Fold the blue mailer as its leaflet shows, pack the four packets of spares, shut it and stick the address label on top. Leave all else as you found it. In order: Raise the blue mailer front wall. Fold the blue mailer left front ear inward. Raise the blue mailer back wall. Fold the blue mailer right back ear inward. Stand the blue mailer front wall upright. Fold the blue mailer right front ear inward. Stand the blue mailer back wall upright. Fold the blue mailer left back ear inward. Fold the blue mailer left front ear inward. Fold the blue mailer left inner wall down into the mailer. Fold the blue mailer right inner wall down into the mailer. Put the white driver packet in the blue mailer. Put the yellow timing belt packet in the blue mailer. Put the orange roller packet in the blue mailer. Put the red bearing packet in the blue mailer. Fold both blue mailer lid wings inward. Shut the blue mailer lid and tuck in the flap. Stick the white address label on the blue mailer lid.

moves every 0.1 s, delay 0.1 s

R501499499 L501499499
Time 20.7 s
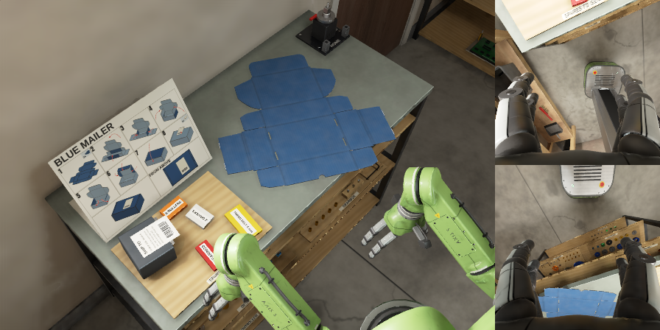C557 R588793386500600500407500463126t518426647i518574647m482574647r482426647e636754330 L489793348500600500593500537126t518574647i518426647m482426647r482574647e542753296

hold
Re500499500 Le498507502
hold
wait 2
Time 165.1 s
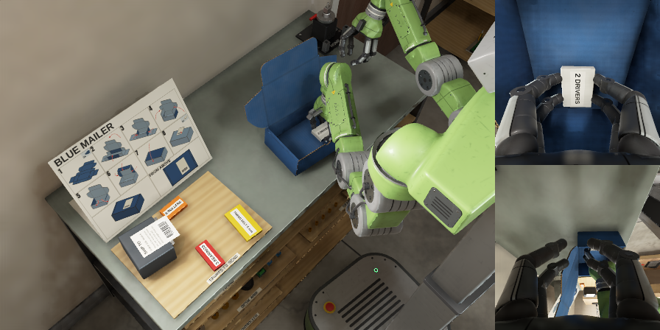C557 R581791544469593478559501420029t518477647i518523646m482523646r482477647e629757490 L560833503500600500442500581044t519530646i518470646m482470646r482530646e567777426

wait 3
Lt500493499i500510498m500509498r500490498
Lt501500500i500501500m500501500r500499500
Lt500501500i500499500m500499500r500501500
Lt500501500i500499500m500499500r500501500
Lt500502500i500498500m500498500r500501500
L500500498t500502500i500498500m500498500r500502500
Lt500505500i500495500m500495500r500505500
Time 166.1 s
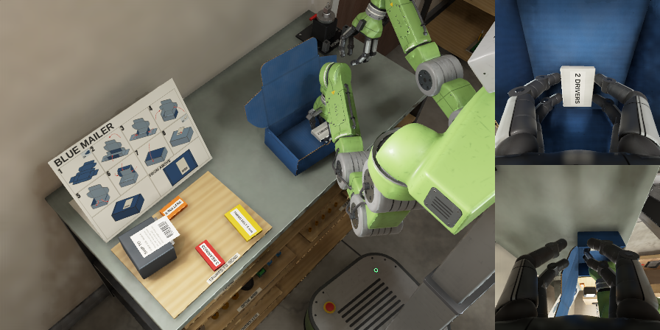C557 R581791544469593478559501420029t518477647i518523646m482523646r482477647e629757490 L560833503500600500442500581049t519532647i518468647m482468646r482533647e567777426

Li500496500r500504500
L500499499
hold
L500488499
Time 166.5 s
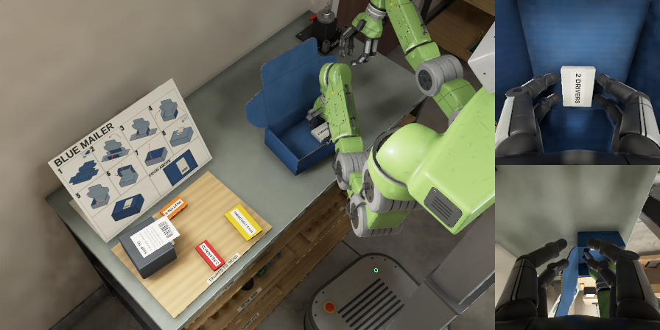C557 R581791544469593478559501420029t518477647i518523646m482523646r482477647e629757490 L560833503500600500442500581057t519537647i518464646m482464646r482537647e567777426

L500467498
L496449494500497500500i500499500r500501500
L489442485500493500500
L477452471499485500500t500502500i500498500m500498500r500502500
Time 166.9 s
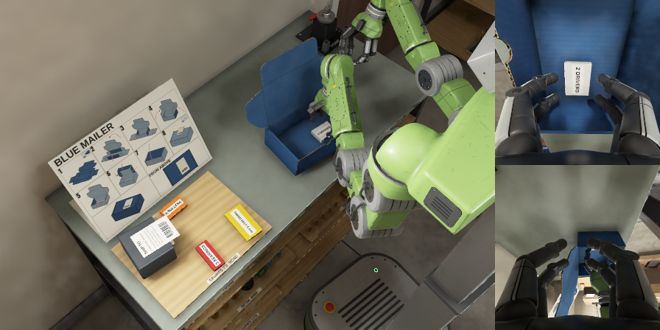C557 R581791544469592478559501420029t518477647i518523646m482523646r482477647e629757490 L560822502500600501441499580058t519537647i518463646m482463646r482537646e567773426

L465469457499477500500
L457486447499472499500t500503500i500497500m500497500r500503500
L454495443499470499500
L455499443499469500500t500503500i500497500m500497500r500503500
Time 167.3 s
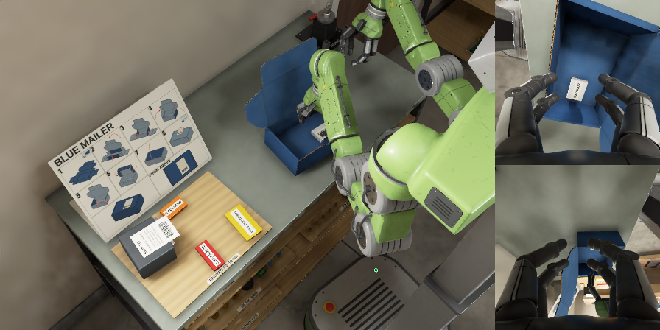C557 R581791544469592478559501420029t518477647i518523646m482523646r482477647e629757490 L547808487500600501420499560062t519539647i518461646m482462646r482539646e563767414

L455500443498469500500
L455500444498469500500t500502500i500497500m500497500r500503500
L455501444498469500500
L455501443499469500500t500503500i500497500m500497500r500503500
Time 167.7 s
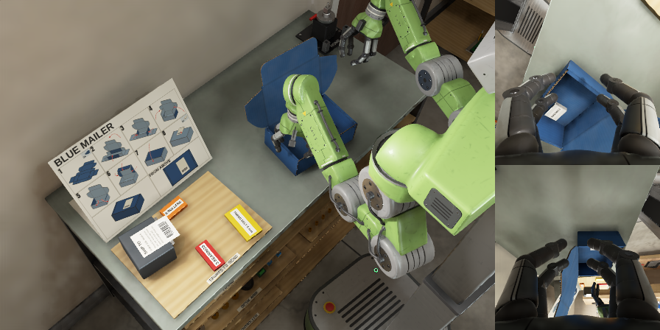C557 R581791544469592478559501420029t518477647i518523646m482523646r482477647e629757490 L528807464500600501402500521067t519542647i518459646m482459646r482541646e562767398

L454500443499469500500
L455500443499469501500t500503500i500497500m500497500r500503500
L455501443498469501500
L456505444498470500500t500502500i500497500m500497500r500503500
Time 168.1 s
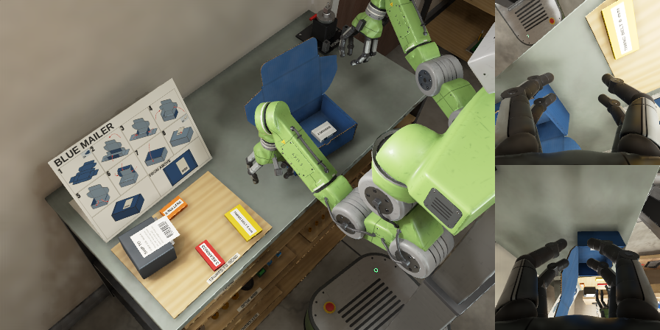C557 R581791544469593478559501420029t518477647i518523646m482523646r482477647e629757490 L510807442500600501403501478073t519545647i518456646m482456646r482544646e561769389

L458512447499471500500
L468523458499477501500
L483534476499487501500
L494531491
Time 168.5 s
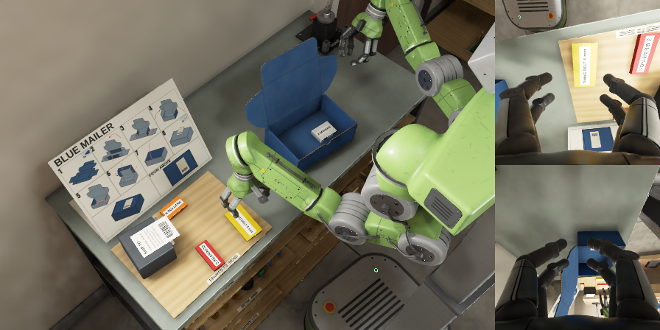C557 R581791544469593478559501420029t518477647i518523646m482523646r482477647e629757490 L493812422501600501418501442077t519546647i518453646m482454646r482547647e558771387

L499517497
hold
hold
hold
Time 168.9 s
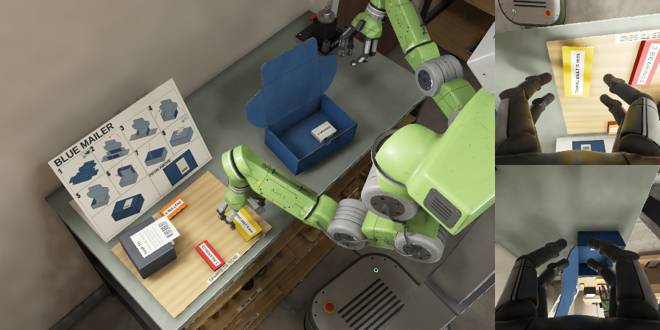C557 R581791544469593478559501420029t518477647i518523646m482523646r482477647e629757490 L491821420501600500421501439077t519546647i518453646m482454646r482547646e559776386

hold
hold
L501500500
hold
hold
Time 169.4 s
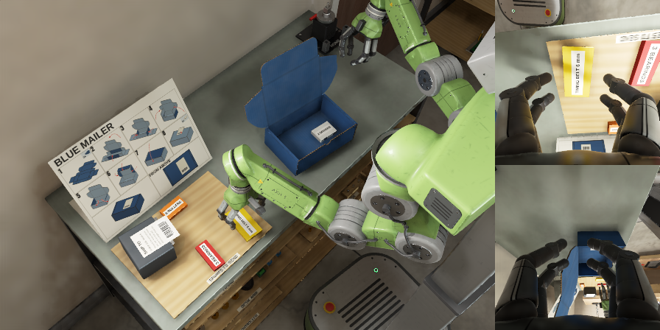C557 R581791544469593478559501420029t518477647i518523646m482523646r482477647e629757490 L492821420500600500421500439077t519546647i518453646m482454646r482547646e559776386

hold
L502514500
L502528501
L502529501
L501520501
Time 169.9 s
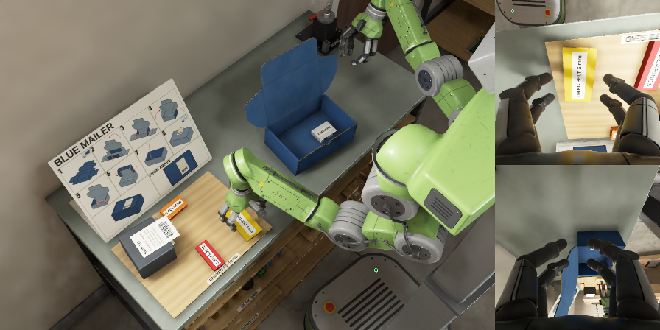C557 R581791544469593478559501420029t518477647i518523646m482523646r482477647e629757490 L492827420501600500421500439077t519546647i518453646m482453646r482547646e559779386

L501511500
hold
hold
Lt500497500i500503500m500503500r500497500
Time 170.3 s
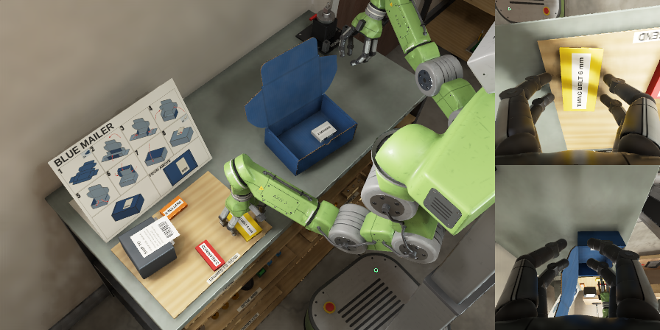C557 R581791544469593478559501420029t518477647i518523646m482523646r482477647e629757490 L492832421500600500421500439077t519546647i518453646m482453646r482547646e560782386

Lt500491500i500509500m500509500r500491500
Lt500488500i500512500m500512500r500488500
Lt500488500i500512500m500512500r500488500
Lt500497500i500506500m500506500r500494500
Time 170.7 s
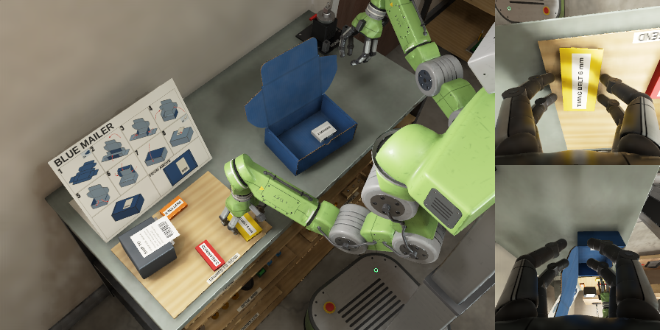C557 R581791544469593478559501420029t518477647i518523646m482523646r482477647e629757490 L492832421500600500421500439063t519539647i518460646m482460646r482540647e560782386

Lt500489498i500517497m500517497r500483497
Lt500480495i500530492m500529492r500471492
Lt500476493i500534489m500533489r500466489
Lt500479494i500530491m500529491r500470491
Lt500482495i500526493m500525493r500474493
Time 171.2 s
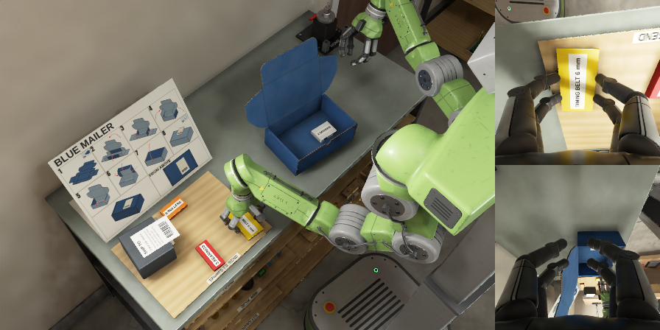C557 R581791544469593478559501420029t518477647i518523646m482523646r482477647e629757490 L492832421500600500421500439051t519533646i518466646m482467646r482534646e560782386

Lt500485496i500523494m500523494r500477494
Lt499486497i500522495m500521495r500479495
Lt499487497i500520495m500520495r500480495
L500496499t500488497i500519495m500519495
L500478499m500518496r500481496e497493502
L501457500i500519496e495484503
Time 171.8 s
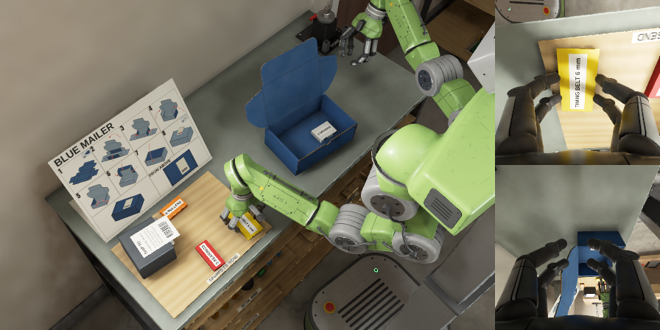C557 R581791544469593478559501420029t518477647i518523646m482523646r482477647e629757490 L492831420500600500421500439052t518534646i518466646m482467646r482534646e560781386

L504443504500497500500
L509442511500492500500t500487497
L521462528500481500500e498480507
L532483546500470499500e500495511
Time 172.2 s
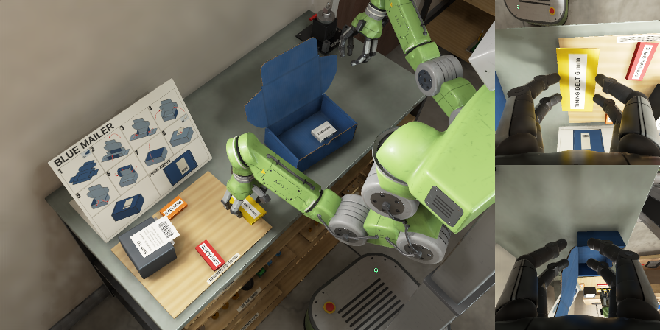C557 R581791544469593478559501420029t518477647i518523646m482523646r482477647e629757490 L494809424499600500426500433052t519534646i518466646m482467646r482534646e559772387

L538498555500463499500e501501513
L539499557500462499500e500498516
L540500557501462499500e499497519
L541500557501462499500e498497524
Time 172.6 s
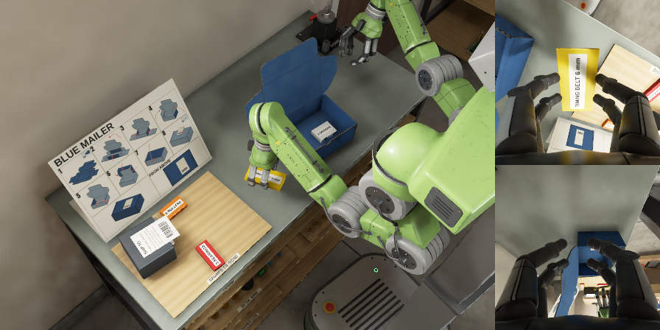C557 R581791544469593478559501420029t518477647i518523646m482523646r482477647e629757490 L510808446499600499468499405052t519534646i518466646m482467646r482534646e559770392

L541500557501462499500e498495526
L540499557501462500500e499494530
L540499557501462500500e500492535
L540502555501463500500
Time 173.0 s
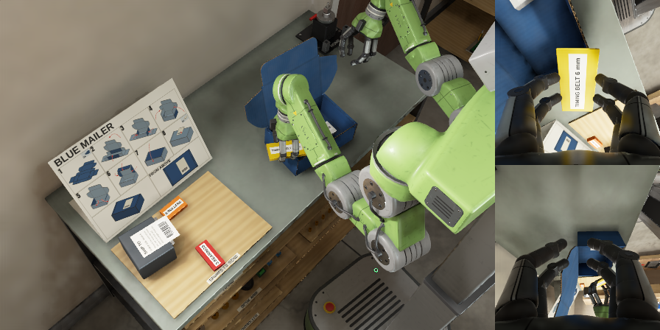C557 R581791544469593478559501420029t518477647i518523646m482523646r482477647e629757490 L526808470499600499522499402052t519534646i518466646m482467646r482534646e559768402

L533517545502470500500
L523534532502478500500
L512548516502488499500
L505552505
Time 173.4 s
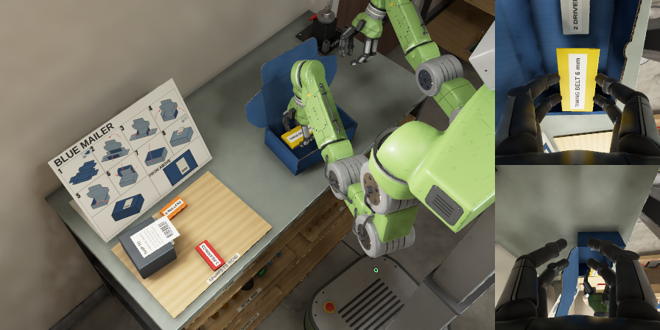C557 R581791544469593478559501420029t518477647i518523646m482523646r482477647e629757490 L538817487500600498557499418052t519534646i518466646m482467646r482534646e560767414

L501543499
L500528498
L500513499
L501505499
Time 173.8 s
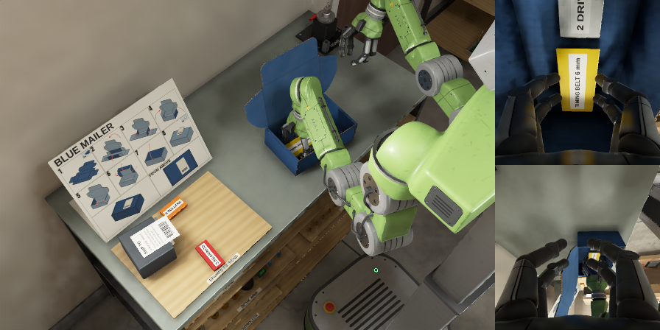C557 R581791544469593478559501420029t518477647i518523646m482523646r482477647e629757490 L538833487500600499558499419052t519534646i518466646m482467646r482534646e560775414

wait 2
Lt500490498i500515497m500514497r500485497
Lt500497499i500505499m500505499r500495499
Lt500501500i500499500m500499500r500501500
Lt500501500i500499500m500499500r500501500
Lt500502500i500499500m500499500r500501500
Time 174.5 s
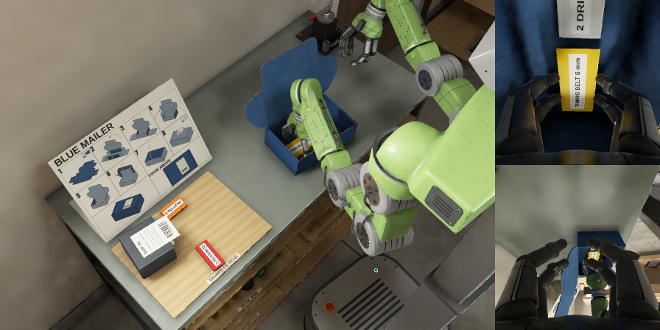C557 R581791544469593478559501420029t518477647i518523646m482523646r482477647e629757490 L538833487500600500558500419055t519535646i518464646m482465646r482536646e560776413

Lt500502500i500498500m500498500r500502500
Lt500505500i500496500m500495500r500504500
Lt500504500i500496500r500504500
hold
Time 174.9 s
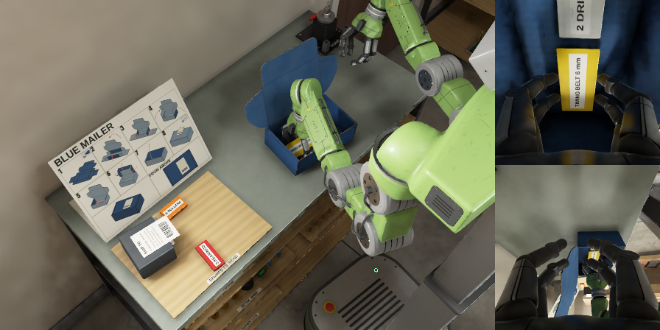C557 R581791544469593478559501420029t518477647i518523646m482523646r482477647e629757490 L538833487500600500558500419062t519539646i518461647m482462646r482539646e561776413

Lr500501500
L500496498
L500479498
L499460498500501500500
L493446493500507500500
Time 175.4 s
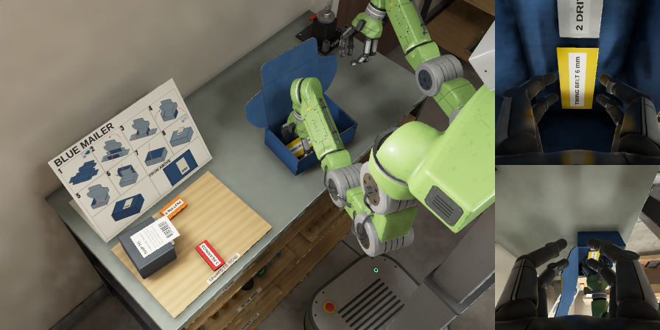C557 R581791544469593478559501420029t518477647i518523646m482523646r482477647e629757490 L538830487500600500558500419065t519540646i518460646m482460646r482540646e561774413

L484444485500516500500t500499500i500501500m500501500r500499500
L468458473500530500500
L456477463499543500500
L449491457499549500500t500496500i500506500m500506500r500494500
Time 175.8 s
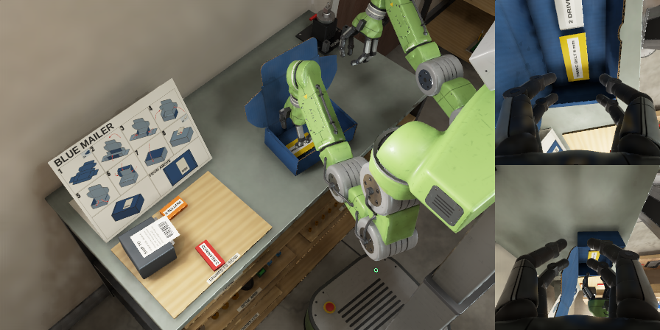C557 R581791544469592478559501420029t518477647i518523646m482523646r482477647e629757490 L532810482500600501538501408064t519540646i518460646m482460646r482540646e559766411

L447497456499551500500t500499500i500502500m500502500r500499500
L447500457499551501500t500496500i500505500m500505500r500495500e484506489
L447500458499551501500t499500500i500499500m500499500r500501500e483501491
L445499461499551501500e479497494
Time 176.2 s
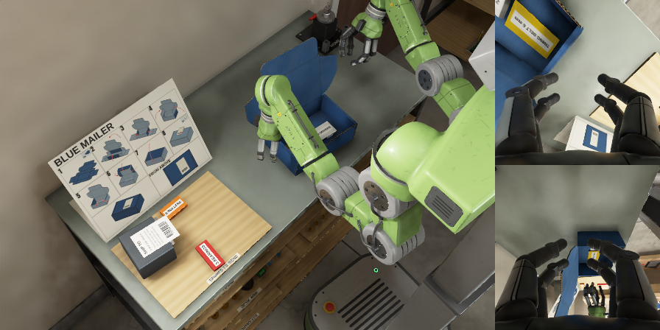C557 R581791544469593478559501420029t518477647i518523646m482523646r482477647e629757490 L510808465500600501469501405059t519538646i518463647m482463646r482537646e553769405

L443499464499551501500t500500501i500499500m500499500r500501500
L440500468499552501500
L439500471500551501500
L438499472500551501500i500501500m500501500r500499500
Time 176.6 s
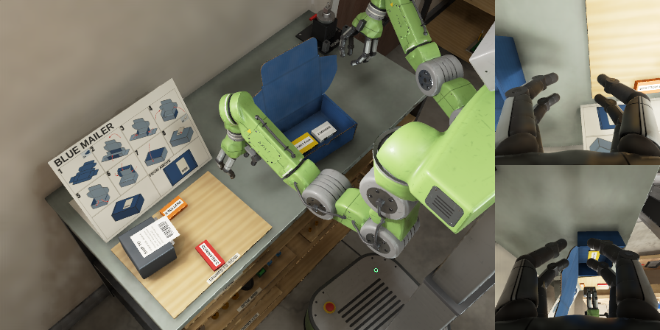C557 R581791544469593478559501420029t518477647i518523646m482523646r482477647e629757490 L487808451501600500413501450058t518537647i518463647m482463646r482537646e543769404

L439499472500551501500t500499499
L439499472500551502500t500495499i500506500m500506500r500494500
L440500472501551502500t500499499i500502500m500502500r500498500
L442507473501549502500t500496500i500505500m500505500r500495500
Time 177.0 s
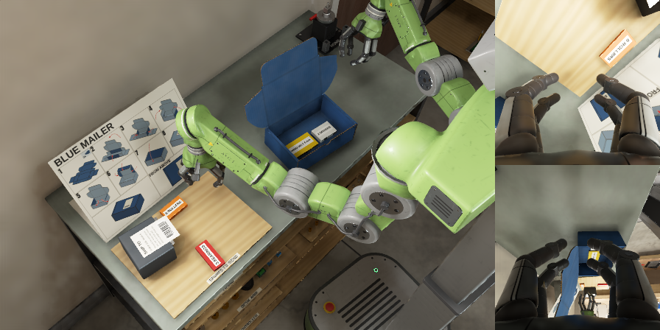C557 R581791544469593478559501420029t518477647i518523646m482523646r482477647e629757490 L461808440501600500402501520055t519535646i518464647m482464646r482536647e525771405

L448516476500544502500t500501500i500499500m500499500r500501500
L467527484500528502500
L487532492500512502500
L499524497
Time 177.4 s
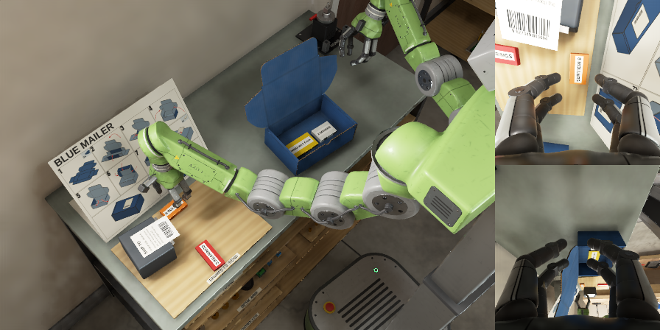C557 R581791544469593478559501420029t518477647i518523646m482523646r482477647e629757490 L441815432502600500429501570052t519534646i518466647m482466646r482534647e510770404

Li500499500
hold
hold
hold
